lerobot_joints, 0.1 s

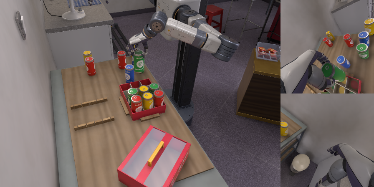R joints 108 69 -76 121 -97 90 -130, 480 -288 1133, 0 0 -100, 100 0 0, 96, tips 15 -12 123, 21 106 124, 4 106 125, -13 107 122, -28 104 102. L joints 86 91 -65 121 110 -72 -13, 414 336 1066, 0 0 -100, -71 71 0, 45, tips 15 -16 124, 24 -76 125, 6 -76 125, -10 -43 56, -22 -41 51. Torso joints 649. Camera 736 1254 1649, -26 -71 -66, -94 34 0
{"right_j1.pos": 108.0, "right_j2.pos": 69.4, "right_j3.pos": -75.6, "right_j4.pos": 120.5, "right_j5.pos": -97.4, "right_j6.pos": 90.3, "right_j7.pos": -129.7, "right_grip.pos": 100, "right_thumb_x.pos": 14.9, "right_thumb_y.pos": -12.0, "right_thumb_z.pos": 123.1, "right_index_x.pos": 21.1, "right_index_y.pos": 105.6, "right_index_z.pos": 124.2, "right_middle_x.pos": 3.9, "right_middle_y.pos": 106.3, "right_middle_z.pos": 125.3, "right_ring_x.pos": -12.5, "right_ring_y.pos": 106.7, "right_ring_z.pos": 121.6, "right_little_x.pos": -28.1, "right_little_y.pos": 104.4, "right_little_z.pos": 102.2, "left_j1.pos": 86.3, "left_j2.pos": 91.0, "left_j3.pos": -64.9, "left_j4.pos": 121.2, "left_j5.pos": 109.7, "left_j6.pos": -71.9, "left_j7.pos": -12.9, "left_grip.pos": 47, "left_thumb_x.pos": 15.2, "left_thumb_y.pos": -16.0, "left_thumb_z.pos": 124.4, "left_index_x.pos": 23.6, "left_index_y.pos": -76.1, "left_index_z.pos": 125.4, "left_middle_x.pos": 6.0, "left_middle_y.pos": -75.5, "left_middle_z.pos": 125.2, "left_ring_x.pos": -10.0, "left_ring_y.pos": -42.8, "left_ring_z.pos": 56.0, "left_little_x.pos": -21.8, "left_little_y.pos": -41.1, "left_little_z.pos": 51.0, "t1.pos": 648.6}

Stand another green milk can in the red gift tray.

{"right_j1.pos": 108.0, "right_j2.pos": 69.4, "right_j3.pos": -75.6, "right_j4.pos": 120.5, "right_j5.pos": -97.4, "right_j6.pos": 90.3, "right_j7.pos": -129.7, "right_grip.pos": 100, "right_thumb_x.pos": 14.9, "right_thumb_y.pos": -12.0, "right_thumb_z.pos": 123.1, "right_index_x.pos": 21.1, "right_index_y.pos": 105.6, "right_index_z.pos": 124.2, "right_middle_x.pos": 3.9, "right_middle_y.pos": 106.3, "right_middle_z.pos": 125.3, "right_ring_x.pos": -12.6, "right_ring_y.pos": 106.7, "right_ring_z.pos": 121.6, "right_little_x.pos": -28.1, "right_little_y.pos": 104.4, "right_little_z.pos": 102.2, "left_j1.pos": 85.4, "left_j2.pos": 98.3, "left_j3.pos": -64.7, "left_j4.pos": 118.4, "left_j5.pos": 115.0, "left_j6.pos": -73.7, "left_j7.pos": -22.8, "left_grip.pos": 32, "left_thumb_x.pos": 16.4, "left_thumb_y.pos": -35.9, "left_thumb_z.pos": 120.4, "left_index_x.pos": 22.5, "left_index_y.pos": -65.5, "left_index_z.pos": 124.0, "left_middle_x.pos": 5.5, "left_middle_y.pos": -66.3, "left_middle_z.pos": 122.2, "left_ring_x.pos": -10.1, "left_ring_y.pos": -43.0, "left_ring_z.pos": 55.9, "left_little_x.pos": -21.1, "left_little_y.pos": -40.4, "left_little_z.pos": 51.6, "t1.pos": 648.7}
